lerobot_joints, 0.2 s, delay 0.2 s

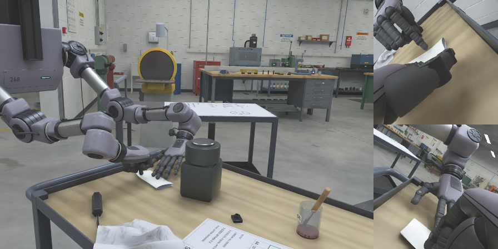R joints 42 -16 61 45 -85 -66, 607 66 864, 0 39 -92, 16 91 39, 0, tips 21 44 80, 20 47 125, 5 43 75, -11 40 66, -27 38 60. L joints 46 6 55 47 -92 -85, 635 201 816, 11 -9 -99, -8 99 -10, 53, tips 81 -83 68, 31 -146 94, 5 -156 98, -20 -145 97, -44 -122 85. Torso joints 409. Base. Camera 1282 -643 1267, -56 80 -23, 81 58 3
{"right_j1.pos": 42.0, "right_j2.pos": -16.4, "right_j3.pos": 61.2, "right_j4.pos": 44.7, "right_j5.pos": -84.7, "right_j6.pos": -66.3, "right_grip.pos": 0, "right_thumb_x.pos": 21.0, "right_thumb_y.pos": 44.4, "right_thumb_z.pos": 80.3, "right_index_x.pos": 20.4, "right_index_y.pos": 47.3, "right_index_z.pos": 124.6, "right_middle_x.pos": 5.0, "right_middle_y.pos": 43.4, "right_middle_z.pos": 74.6, "right_ring_x.pos": -11.3, "right_ring_y.pos": 39.8, "right_ring_z.pos": 66.4, "right_little_x.pos": -27.0, "right_little_y.pos": 37.5, "right_little_z.pos": 59.5, "left_j1.pos": 45.5, "left_j2.pos": 5.8, "left_j3.pos": 55.1, "left_j4.pos": 46.8, "left_j5.pos": -92.3, "left_j6.pos": -85.2, "left_grip.pos": 55, "left_thumb_x.pos": 80.8, "left_thumb_y.pos": -83.2, "left_thumb_z.pos": 67.7, "left_index_x.pos": 30.6, "left_index_y.pos": -145.5, "left_index_z.pos": 94.4, "left_middle_x.pos": 5.0, "left_middle_y.pos": -156.4, "left_middle_z.pos": 98.2, "left_ring_x.pos": -20.1, "left_ring_y.pos": -144.9, "left_ring_z.pos": 96.9, "left_little_x.pos": -44.3, "left_little_y.pos": -122.4, "left_little_z.pos": 85.2, "t1.pos": 408.7, "forward.pos": 0.0, "left.pos": 0.0, "turn_left.pos": 0.0}

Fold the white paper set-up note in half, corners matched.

{"right_j1.pos": 42.4, "right_j2.pos": -16.4, "right_j3.pos": 58.2, "right_j4.pos": 46.0, "right_j5.pos": -86.2, "right_j6.pos": -68.4, "right_grip.pos": 0, "right_thumb_x.pos": 21.0, "right_thumb_y.pos": 44.6, "right_thumb_z.pos": 80.3, "right_index_x.pos": 20.3, "right_index_y.pos": 48.6, "right_index_z.pos": 125.0, "right_middle_x.pos": 5.0, "right_middle_y.pos": 43.5, "right_middle_z.pos": 74.6, "right_ring_x.pos": -11.2, "right_ring_y.pos": 39.9, "right_ring_z.pos": 66.4, "right_little_x.pos": -27.0, "right_little_y.pos": 37.5, "right_little_z.pos": 59.5, "left_j1.pos": 45.3, "left_j2.pos": 5.4, "left_j3.pos": 55.3, "left_j4.pos": 45.5, "left_j5.pos": -92.4, "left_j6.pos": -85.0, "left_grip.pos": 53, "left_thumb_x.pos": 80.2, "left_thumb_y.pos": -82.8, "left_thumb_z.pos": 67.6, "left_index_x.pos": 30.6, "left_index_y.pos": -145.5, "left_index_z.pos": 93.5, "left_middle_x.pos": 5.0, "left_middle_y.pos": -153.2, "left_middle_z.pos": 102.1, "left_ring_x.pos": -19.9, "left_ring_y.pos": -145.7, "left_ring_z.pos": 96.3, "left_little_x.pos": -44.8, "left_little_y.pos": -122.4, "left_little_z.pos": 85.1, "t1.pos": 408.7, "forward.pos": 0.0, "left.pos": 0.1, "turn_left.pos": 0.0}
